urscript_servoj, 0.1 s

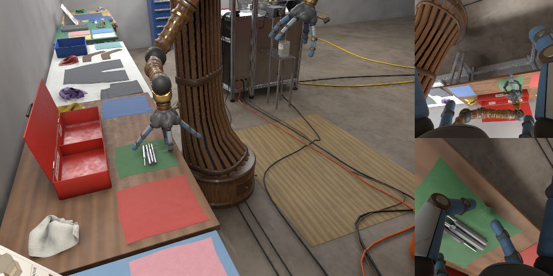R joints -52 -39 98 90 39 -95 -3, 219 -801 887, 0 1 -100, 75 -66 0, 45, tips 0 -33 179, 143 0 160, 0 32 179, -146 0 158. L joints -1 84 -82 79 101 -89 -111, 560 -263 1241, -29 -18 -94, 94 -22 -25, 195, tips 0 110 179, 146 0 157, 0 -110 179, -146 0 157. Torso joints 532. Base. Camera 984 -1693 1599, -46 73 -51, 86 51 -3
servoj([-0.9095, -0.6831, 1.7118, 1.5759, 0.6807, -1.6644, -0.0476]) # right
rq_move(196) # right
set_thumb([0.000, -0.033, 0.179]) # right
set_index([0.143, 0.000, 0.160]) # right
set_middle([0.000, 0.032, 0.179]) # right
set_ring([-0.146, 0.000, 0.158]) # right
servoj([-0.0215, 1.4585, -1.4285, 1.3857, 1.7549, -1.5491, -1.9346]) # left
rq_move(0) # left
set_thumb([0.000, 0.110, 0.179]) # left
set_index([0.146, 0.000, 0.157]) # left
set_middle([0.000, -0.110, 0.179]) # left
set_ring([-0.146, 0.000, 0.157]) # left
set_torso([0.532])
set_base([0.000, 0.000, 0.0000])

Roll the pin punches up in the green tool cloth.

servoj([-0.9106, -0.6814, 1.7101, 1.5726, 0.6788, -1.6604, -0.0475]) # right
set_index([0.147, 0.000, 0.157]) # right
set_index([0.146, 0.000, 0.158]) # left
